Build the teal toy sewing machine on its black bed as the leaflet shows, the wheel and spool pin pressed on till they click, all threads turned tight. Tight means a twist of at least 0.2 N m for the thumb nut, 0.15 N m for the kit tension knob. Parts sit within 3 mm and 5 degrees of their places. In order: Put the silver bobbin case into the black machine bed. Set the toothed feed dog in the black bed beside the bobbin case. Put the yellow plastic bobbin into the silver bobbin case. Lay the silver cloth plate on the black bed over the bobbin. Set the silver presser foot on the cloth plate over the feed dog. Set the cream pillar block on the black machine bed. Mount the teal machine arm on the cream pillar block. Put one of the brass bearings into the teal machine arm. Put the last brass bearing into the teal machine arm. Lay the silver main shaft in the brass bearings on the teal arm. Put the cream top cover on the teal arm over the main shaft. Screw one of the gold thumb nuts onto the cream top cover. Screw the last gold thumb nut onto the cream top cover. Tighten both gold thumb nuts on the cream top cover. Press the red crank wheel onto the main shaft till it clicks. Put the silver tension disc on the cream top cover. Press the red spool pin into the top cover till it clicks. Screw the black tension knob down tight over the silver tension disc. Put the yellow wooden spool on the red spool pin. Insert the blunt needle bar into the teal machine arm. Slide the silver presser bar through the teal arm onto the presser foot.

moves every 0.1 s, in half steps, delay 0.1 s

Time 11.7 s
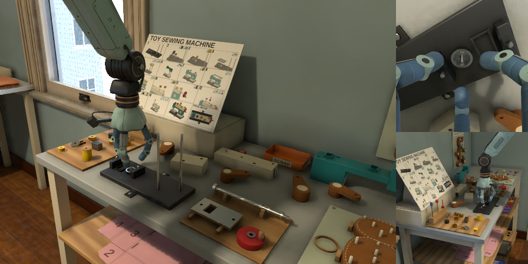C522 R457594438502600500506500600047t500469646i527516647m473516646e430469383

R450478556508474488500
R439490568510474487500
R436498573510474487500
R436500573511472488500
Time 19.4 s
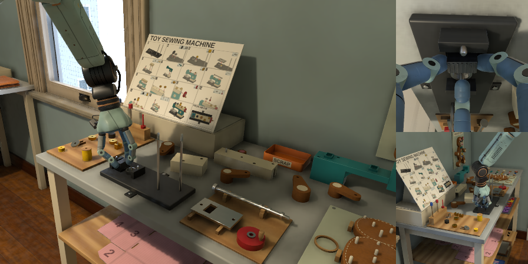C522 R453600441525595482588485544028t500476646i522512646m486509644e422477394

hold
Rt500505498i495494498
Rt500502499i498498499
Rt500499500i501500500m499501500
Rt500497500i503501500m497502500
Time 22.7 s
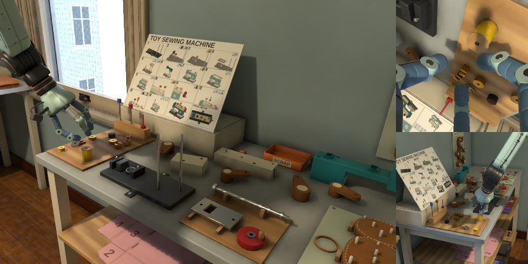C522 R417587460556582512433535566037t500474646i523513647m477513646e395472394

R440502531473424483500
R440502531474424480500
R442504530474424478500
R449512523474426478500
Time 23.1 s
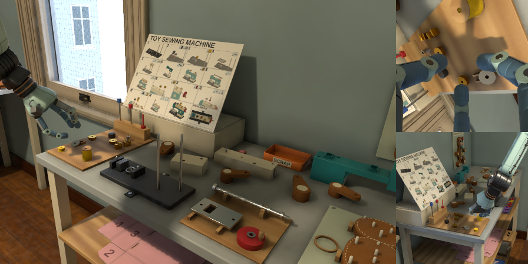C522 R404587467556578528417555511037t500474646i523513647m477513646e388473394

R461524519474428478500
R475536513474428475500
R485542507477432475500
R491542502485450481500
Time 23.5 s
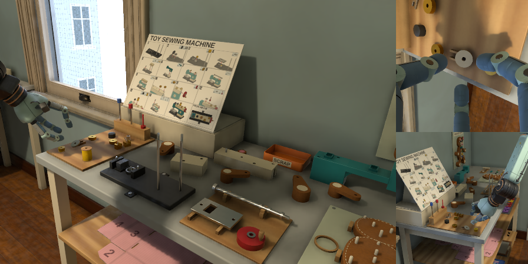C522 R397595471550575543440566455037t500474646i523513647m477513646e385477397

R497534500492470491500
R500520500496486495500
hold
hold
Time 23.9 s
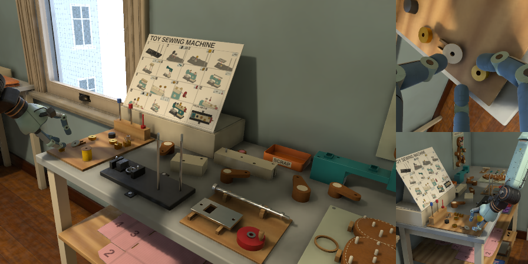C522 R397599471548575546446567448037t500474646i523513647m477513646e385479398

hold
R502512499
R503524497
R502526499
R499522498
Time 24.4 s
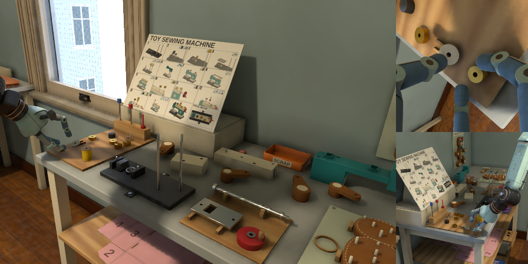C522 R397602470548575546446567448037t500474646i523513647m477513646e385482400

R499512498
hold
Rm500501500
Ri500502500m501502501
Rt500506500i495499500m505499500
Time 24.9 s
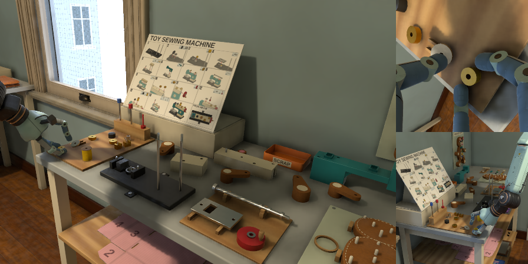C522 R397604470548575546446567448036t500474646i523512646m477512646e385482400

R501498502t500512500i489495500m510496500
R501496502t500512500m510495500
Rt500503499i496498499m504498499
R500500500t500501498i496498497m505498497
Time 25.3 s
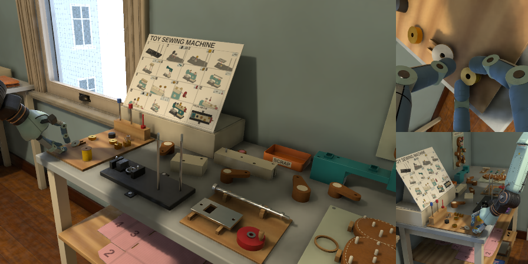C522 R397603470548575546446567448018t500485646i516508647m484508647e385482400

R500502500i496499497
R500502500
hold
Rm504499499
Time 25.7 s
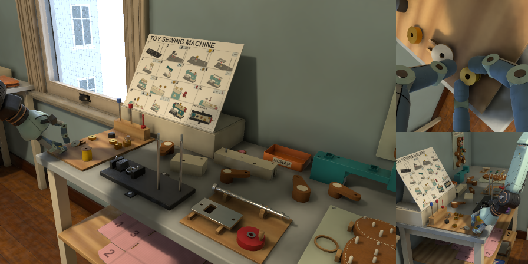C522 R397604470548575546446567448018t500485645i516507646m484508646e385482400

R500494500
R500488500
R500484500
R500484500
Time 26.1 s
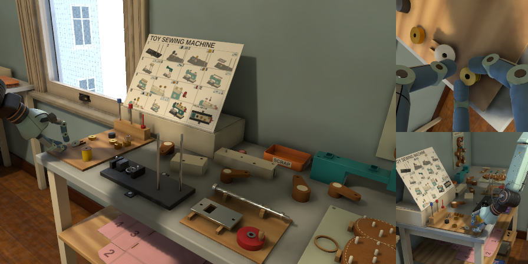C522 R397602470548575546446567449018t500485645i516507646m484508646e385481399

R500482500
R500480500
R500486500
hold
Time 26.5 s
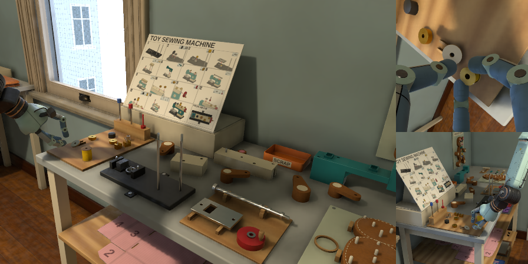C522 R397598470548575546446567448018t500485645i516507646m484508646e386478398

hold
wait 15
R502482499500508500500
R509462495500518500500
R529456484501532502500
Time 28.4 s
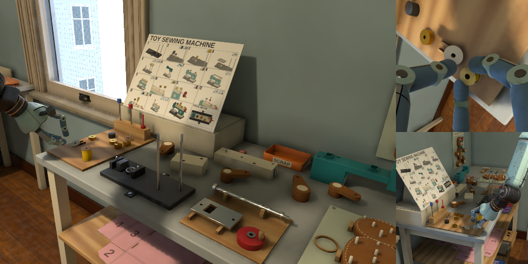C522 R398595470550574544444567451018t500485645i516507646m484508646e386476396

R552460472503542500500
R573478463502542499500
R584490457500542500500
R587498454500542500500
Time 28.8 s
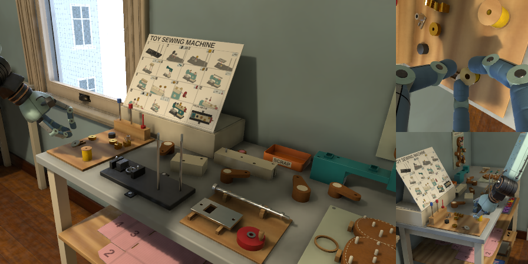C522 R410589463560574529432567470018t500485645i516507646m484508646e391473395

R585500456500542500500
R585500456500542500500
R588500456500542500500
R588500456500540500500
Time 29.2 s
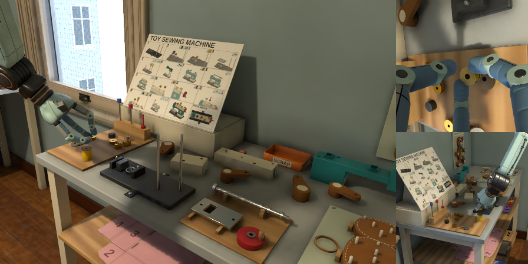C522 R429588453566574509426567493018t500485645i516507646m484508646e399473395

R587500454498540501500
R587500454498540501500
R584502457498540501500
R576516461498542501500
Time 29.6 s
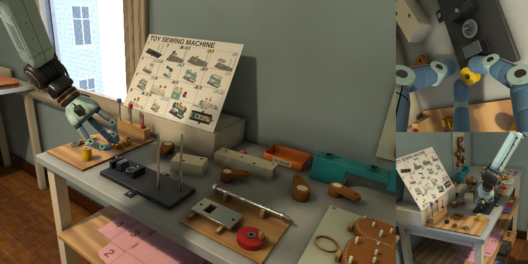C522 R448589443565575489426566514018t500485645i516507646m484508646e409474395

R561530470498540504500
R536540484498530501500
R513538494500516500500
R502524499500506500500
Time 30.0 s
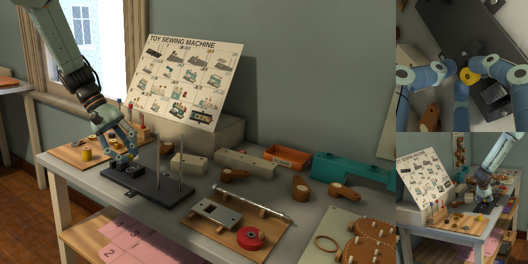C522 R459595437559576472431565532018t500485645i516507646m484508646e416482399

hold
R500500500500500500500
hold
hold
hold
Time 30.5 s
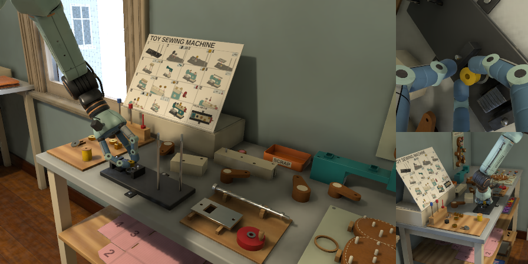C522 R459597437558576471432565533018t500485645i516507646m484508646e416482399

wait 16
R498508501
R498514501
R498512501
hold
hold
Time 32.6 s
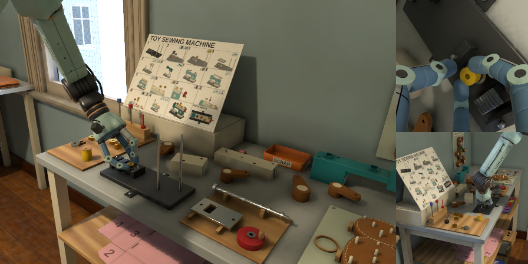C522 R459599437558576471432565533018t500485645i516507646m484508646e416484400

hold
hold
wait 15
R500506500
R500512500
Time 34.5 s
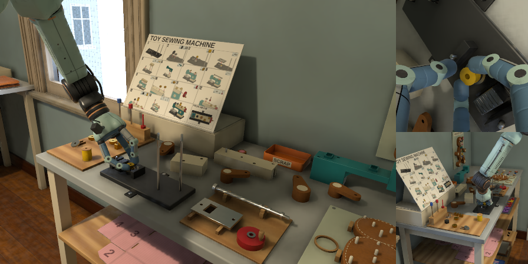C522 R458600437558576471432565533018t500485645i516507646m484508646e416484400

hold
hold
R500500500
hold
hold
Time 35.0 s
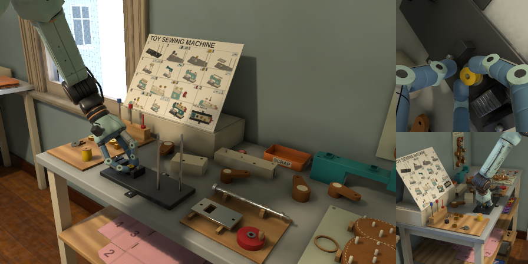C522 R459601437558576471432565533018t500485645i516507646m484508646e416485401

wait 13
Rt500498501i497500499m503500499
Rt500494501i501503500m499502500
Rt500491502i505505501m494504501
Rt500491502i506505501m493505501
Rt500493501i506505501m493505501
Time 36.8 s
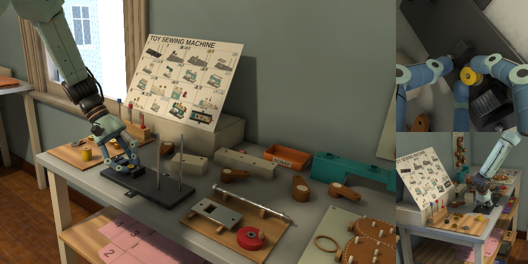C522 R459601437558576471432565533029t500477647i519509646m480511647e416485401

Rt500497500i506506501m497503500
Ri502502500m499501500
hold
R500494500
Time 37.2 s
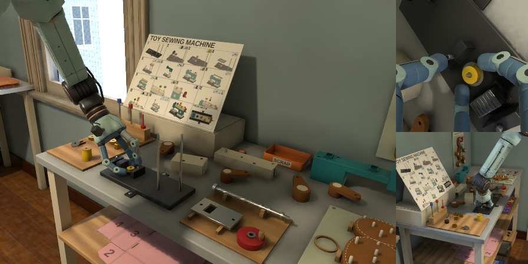C522 R459601437558576471432565533037t500474647i523514647m477513647e416485401

R500486500
R500480500
R500476500
R500482500
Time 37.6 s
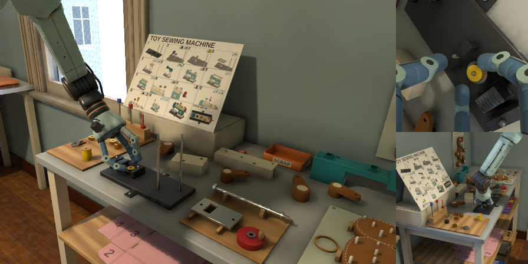C522 R459596437558576471432565533037t500474647i523514647m477513647e416482399

R500492500
hold
hold
R500474500t500493500i506503500m494503500
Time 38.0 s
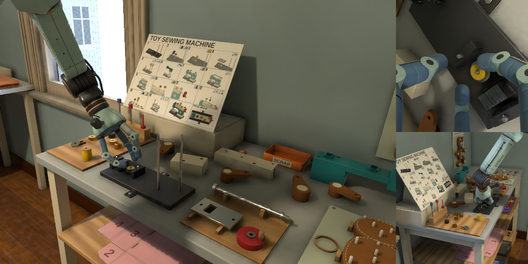C522 R459596437558576471432565533037t500474647i523514647m477513647e416482399

R500446500t500481500i516509500m484509500
R499420498t500480500i517510500m483510500
R500402500
R500394500i506503500
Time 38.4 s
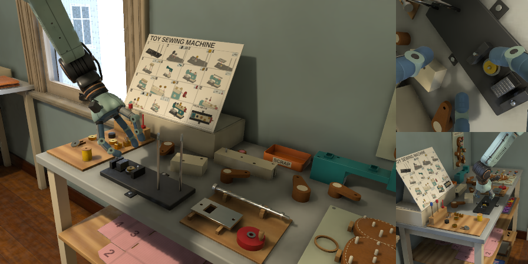C522 R459580437558576472431565533075t500454647i539523647m461522647e414472392

R502396499502504499500
R504404499510520500500
R506418498518538500500
R516434492527558498500
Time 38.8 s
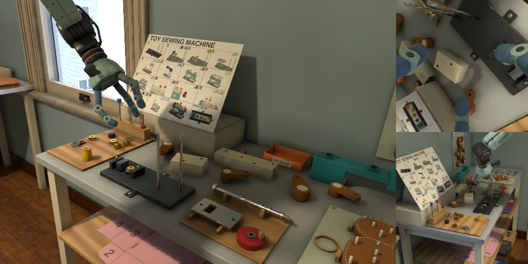C522 R459557436553579469440560552079t500452647i541524647m459524647e414463383

R526450484532570497500
R538464474534576498500
R547474466535576495500
R560482456533578493500
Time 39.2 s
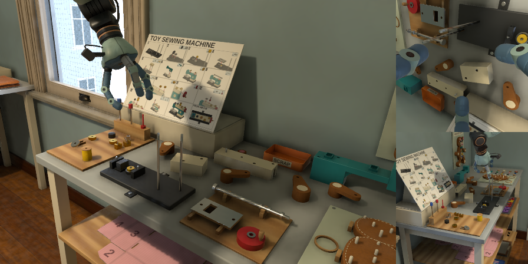C522 R466550431538586465477545586079t500452647i541524647m459524647e420460378

R567490450531578493500
R571498447528580493500
R569500448528582493500
R569500448526584491500
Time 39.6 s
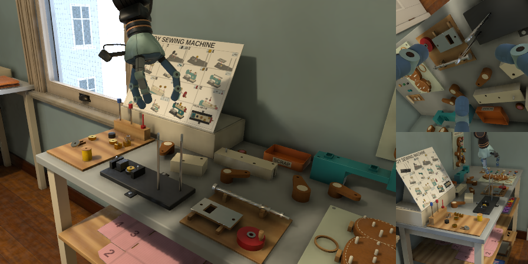C522 R480549421521592467535525591079t500452647i541524647m459524647e428458371

R568500447526584491500
R569502446526586491500
R568502447524584491500
R569500448522584492500
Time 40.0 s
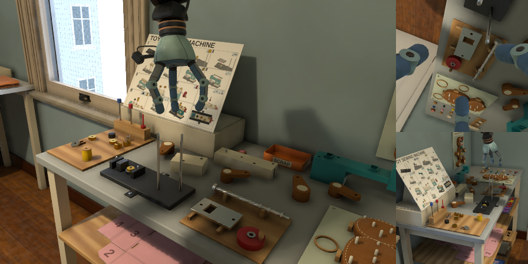C522 R495550409508597476584507553079t500452647i541524647m459524647e436457365

R566502448521584493500
R559512452521586493500
R552524460521586493500
R540536470519588495500
